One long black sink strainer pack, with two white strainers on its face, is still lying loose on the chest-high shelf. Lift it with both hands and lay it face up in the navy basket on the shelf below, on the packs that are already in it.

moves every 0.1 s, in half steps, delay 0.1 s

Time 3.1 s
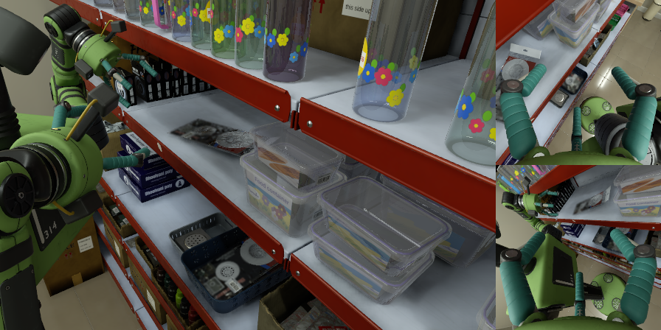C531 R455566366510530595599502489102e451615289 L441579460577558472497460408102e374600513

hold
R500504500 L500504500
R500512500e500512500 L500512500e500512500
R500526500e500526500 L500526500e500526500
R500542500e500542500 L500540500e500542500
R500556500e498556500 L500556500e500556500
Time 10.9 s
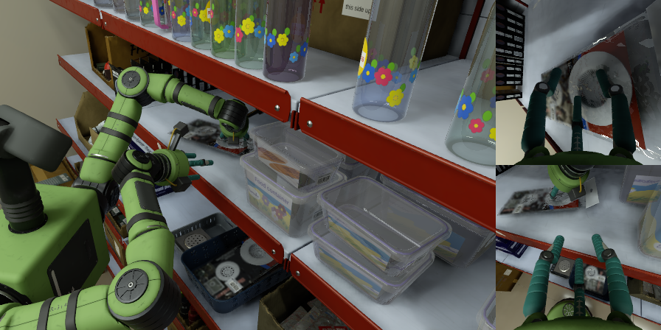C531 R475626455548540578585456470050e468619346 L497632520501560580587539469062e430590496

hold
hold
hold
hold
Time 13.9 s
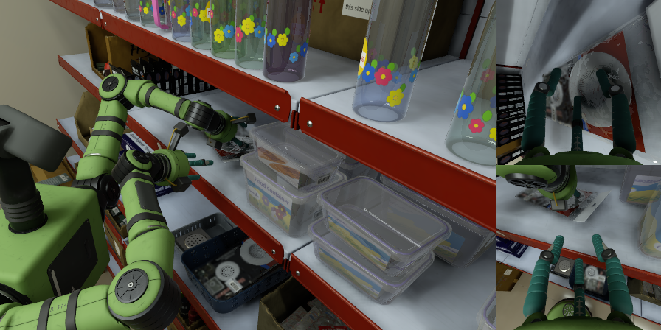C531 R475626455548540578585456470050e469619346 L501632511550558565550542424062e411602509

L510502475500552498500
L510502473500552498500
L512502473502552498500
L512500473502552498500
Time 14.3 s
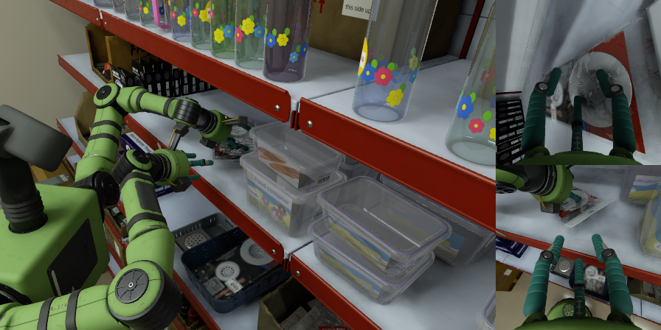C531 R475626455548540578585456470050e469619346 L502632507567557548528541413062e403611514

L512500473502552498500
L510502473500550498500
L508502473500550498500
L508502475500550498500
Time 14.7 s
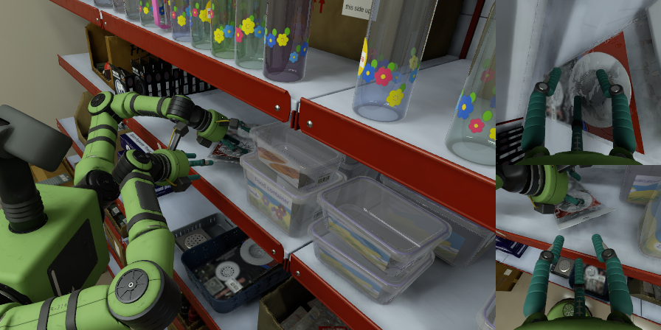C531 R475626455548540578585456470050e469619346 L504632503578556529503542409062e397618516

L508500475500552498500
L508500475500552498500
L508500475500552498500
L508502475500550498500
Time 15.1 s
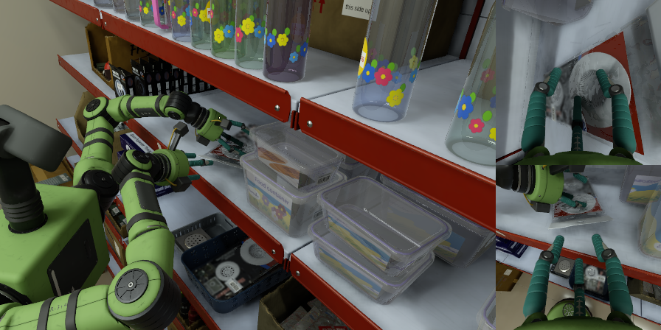C531 R475626455548540578585456470050e469619346 L505632499583555506479542412062e394623517

L508502475500550498500
L508502475500548498500
L507502481500536498500
hold
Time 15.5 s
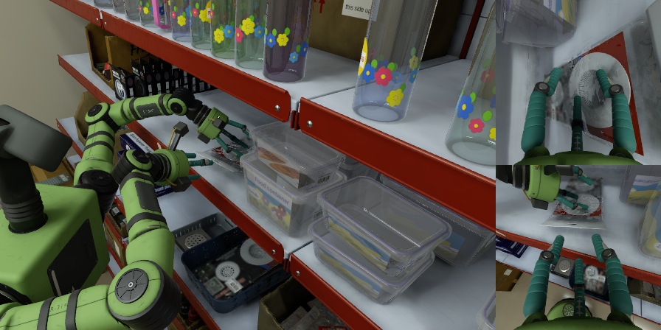C531 R475626455548540578585456470050e468619346 L506632496583554484457542420062e396628519

L504502496500510500500
hold
hold
L500502500
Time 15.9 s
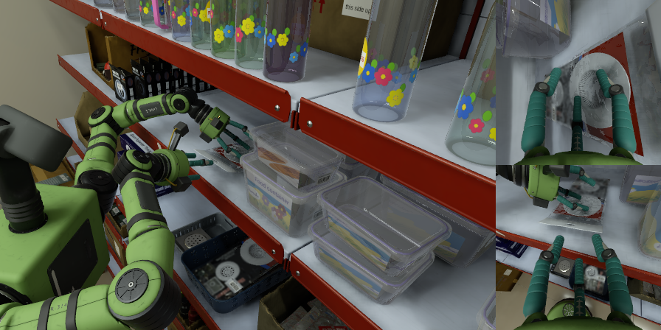C531 R475626455548540578585456470050e468619346 L506632495582553479452543423062e396629519

hold
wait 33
R515506507502496498500 L500480502498498500500
R529510514506490496500 L498460506496496500500
R542516521508486493500 L491452517486490501500
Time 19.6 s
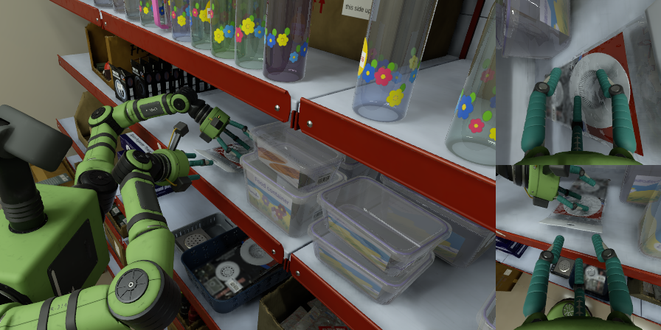C531 R476626456548539578585455471050e469620346 L506631495582553479452542423062e397629519

R546518523508486493500 L484456529476484502500
R540516525506490494500 L475466540466480500500
R532514526504492496500 L469472548462476499500
R526514526 L465476551458474499500
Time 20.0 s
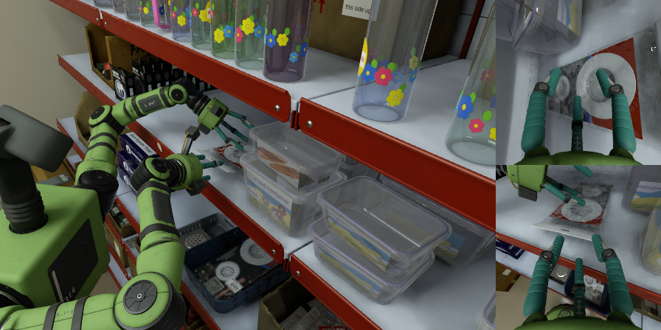C531 R483628459544535583585454475050e470626345 L504625499583551479459532415062e394628518

R526514526 L467476550456474501500
R524514526 L469480550456474501500
R522512525 L471484548456474501500
R518512527 L473498544456474501500
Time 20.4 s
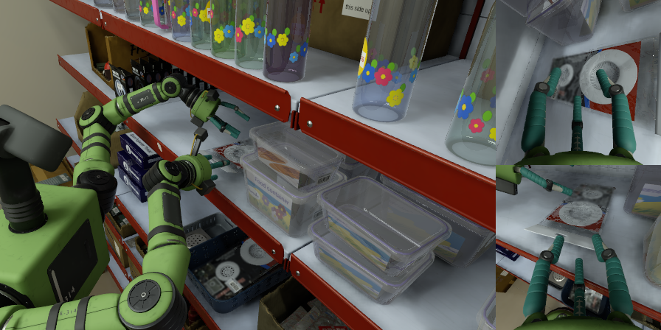C531 R487631463543534584585453476050e471627348 L499621507586546479471510405062e388628517

R516510527 L475508540456476499500
R516510527 L478520534456476499500
R514508527 L482528529456476499500
R514506525 L482530527454476499500
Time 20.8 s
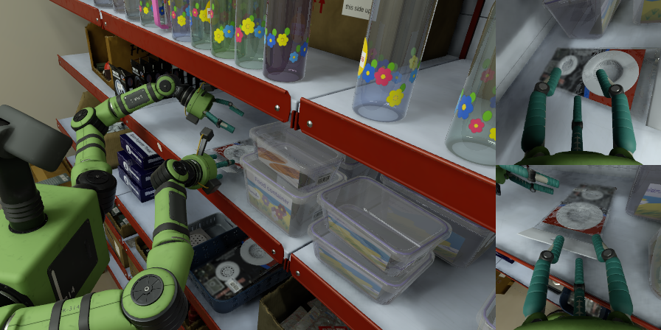C531 R489632468543534584585453476050e470628352 L495622513589541480484487402062e382630515

R514504525 L482532527454476499500
R514504529 L482532529454478499500
R514504529 L484532529456480501500
R510504523 L490526523468484500500
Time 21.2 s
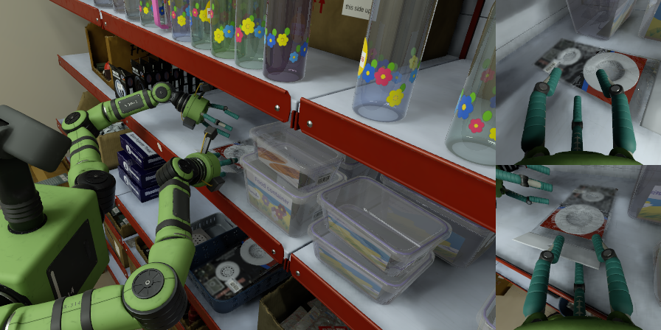C531 R491633471543534584585453476050e470629356 L492627517591536482496463407062e376632513

hold
R504502506
hold
hold
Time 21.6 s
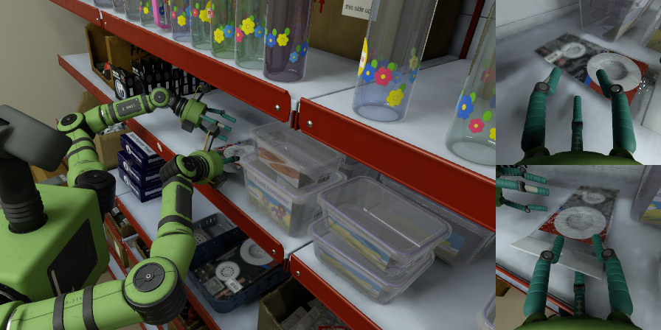C531 R492633473543535584585453476050e469629357 L491629519592535483501453411062e375632512

hold
L502500502
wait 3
Le504510504
Le507526508
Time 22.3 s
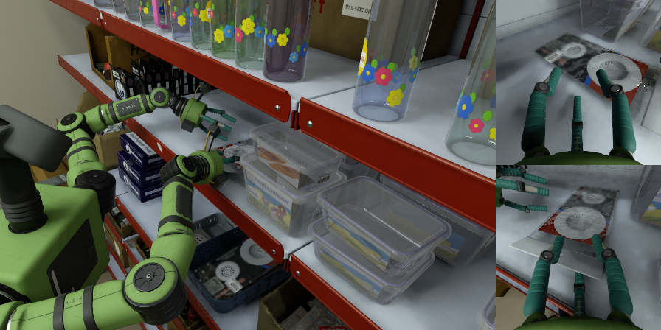C531 R492633473543534584585453476050e469629357 L491629519592535483501454411062e375632512

Le515542513
Le519550515
Le525554516
Re500502502 Le527556514
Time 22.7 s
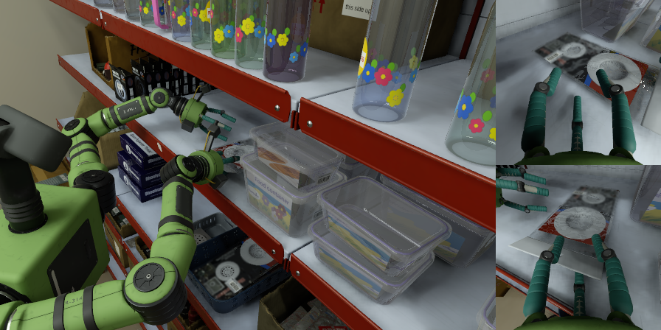C531 R492633473543534584585453476050e469629357 L491629519592535483501453412062e377639514

Le531556514
Le525544510
hold
hold
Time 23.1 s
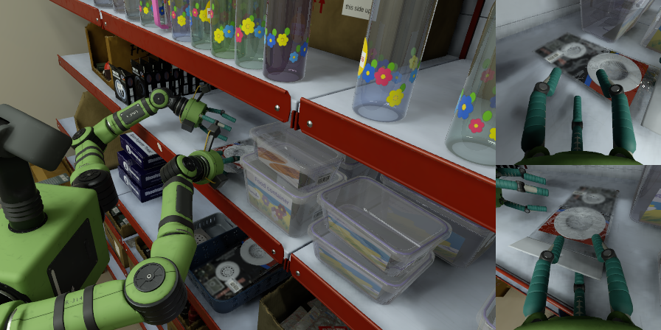C531 R492633473543534584585453476050e469629357 L491629519592535483501453411062e381647516

hold
hold
hold
R500500502500500500460
R500500502500500500460
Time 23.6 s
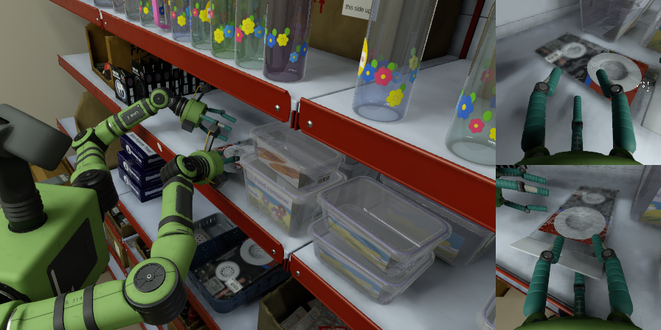C531 R493633473543534584585453476047e470629357 L491629519592535483501453411062e381647516

R500500502500498500460
R500500500500498500476
hold
hold
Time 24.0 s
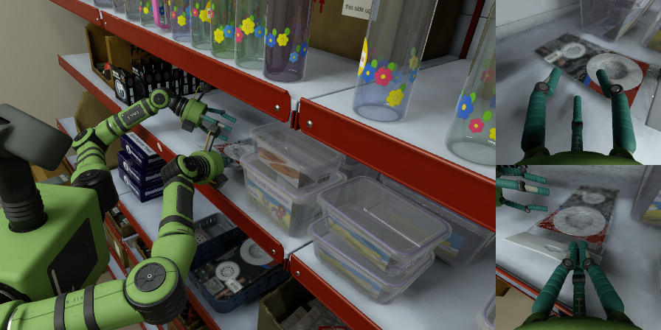C531 R493633474542534584585453477004e469629357 L491629519592535483501453411062e381647516

hold
R500500500502500500497
hold
hold
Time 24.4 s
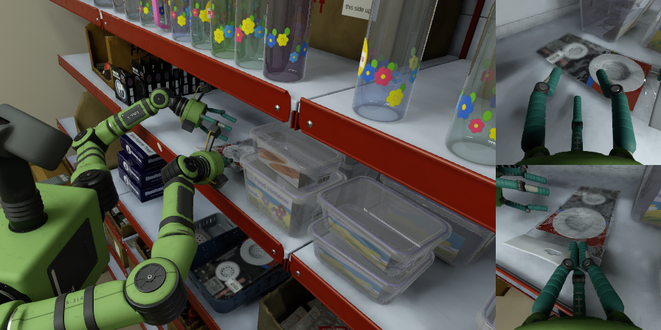C531 R493633473542534584585453476003e470629357 L491629519592535483501453411062e381647516

hold
hold
R500488502499500508500 L500502498500502500500
R502464502497502520500 L500506494
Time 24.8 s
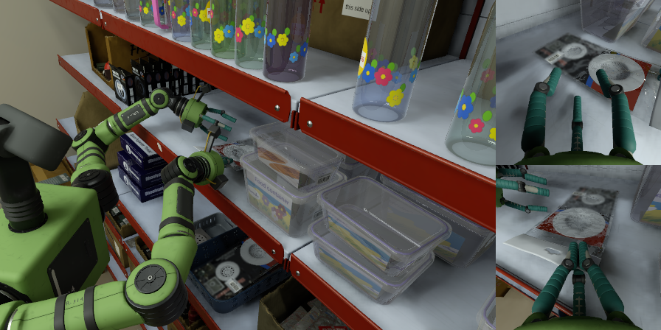C531 R493633473542534584585454476003e470629357 L491629519592535483501454411062e381647516

R502442504496502532500 L499510488498504500500
R502428504495502540500 L497512486498504498500
R500436502495502536500 L497510488498504498500
R496456502496500526500
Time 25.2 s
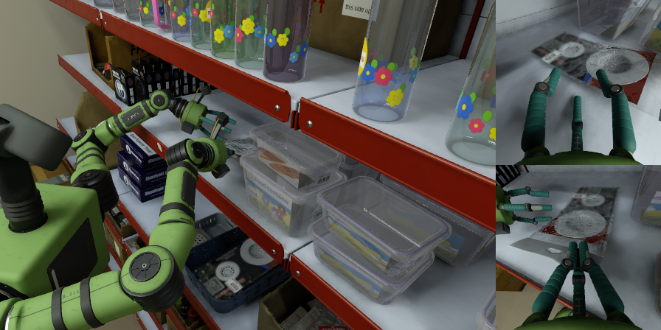C531 R493624474536543583592469476005e467623361 L491631517592534481499453412062e380648515

L500504496500502500500
R498492500500500504500
hold
hold
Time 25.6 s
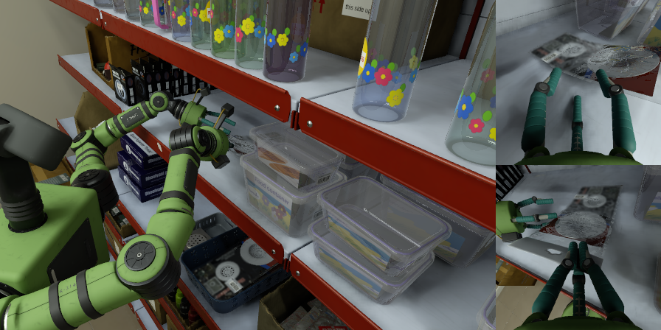C531 R493621474533546582594474476004e466621363 L491631517592534480499453412062e380649515

hold
hold
hold
hold
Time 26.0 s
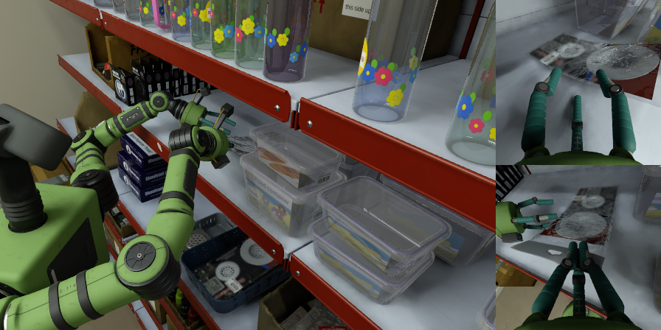C531 R493621474534546582594474476005e466621362 L491631517592534480498453412062e380649515

hold
hold
hold
hold
